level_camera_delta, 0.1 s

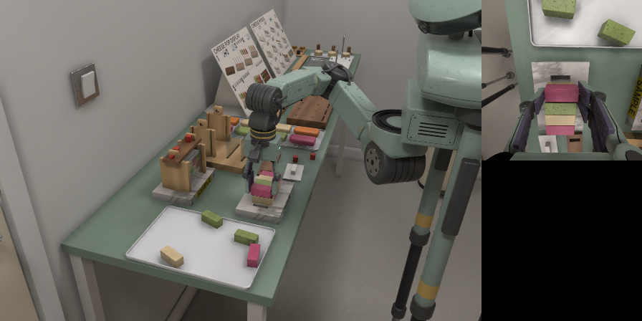R 56 616 958, 0 100 0, -94 0 33, 55. Base. Camera 694, 0 49 87, 100 0 0

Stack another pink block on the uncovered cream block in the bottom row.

R502503503500500500497 B500500500
